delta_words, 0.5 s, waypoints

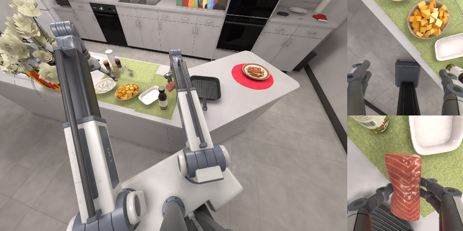R -2 627 675, -4 100 4, -64 -6 77, 40, tips 0 -29 145, 12 28 146, -12 29 146. L -396 442 488, 0 100 0, 88 0 48, 126, tips 0 75 145, 12 -74 147, -12 -74 147. Camera 1640, 0 84 53, 100 0 0

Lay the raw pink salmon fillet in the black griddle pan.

R right 114 down 3 away 24 cw 1 tipright 1 close 15t500510498i500491498m500491498 L right 0 tipaway 0
